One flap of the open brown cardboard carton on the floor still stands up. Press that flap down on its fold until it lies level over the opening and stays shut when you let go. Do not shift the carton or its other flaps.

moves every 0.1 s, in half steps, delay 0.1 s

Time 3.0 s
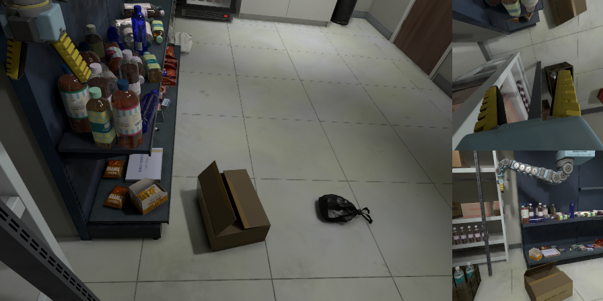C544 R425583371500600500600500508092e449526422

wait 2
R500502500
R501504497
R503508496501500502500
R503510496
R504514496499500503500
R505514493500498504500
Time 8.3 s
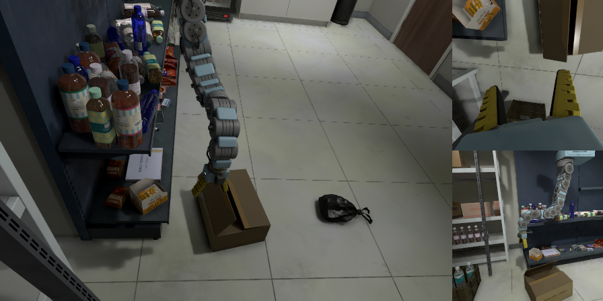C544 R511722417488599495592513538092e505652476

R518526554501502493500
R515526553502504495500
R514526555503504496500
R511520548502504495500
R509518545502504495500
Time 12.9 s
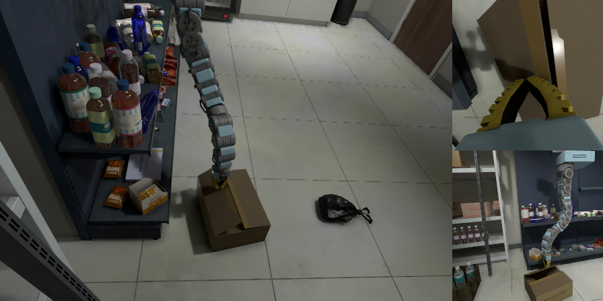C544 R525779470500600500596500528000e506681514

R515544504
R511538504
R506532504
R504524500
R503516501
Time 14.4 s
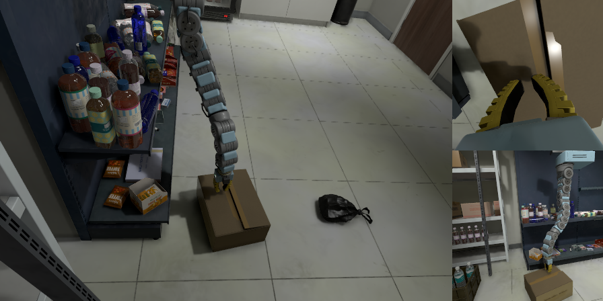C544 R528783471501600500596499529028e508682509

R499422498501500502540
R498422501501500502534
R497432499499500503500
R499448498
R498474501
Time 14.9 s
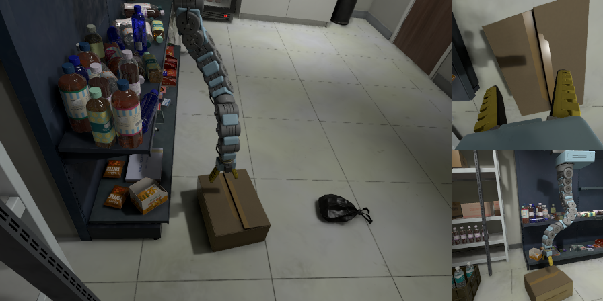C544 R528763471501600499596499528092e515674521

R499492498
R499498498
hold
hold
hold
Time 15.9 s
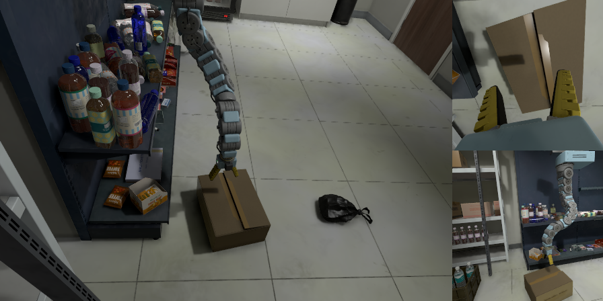C544 R528761471500600500596500528092e516672522

hold
hold
hold
hold
hold
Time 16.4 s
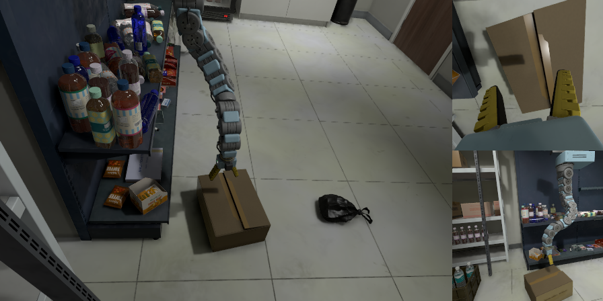C544 R528761471500600500596500528092e516672522

done
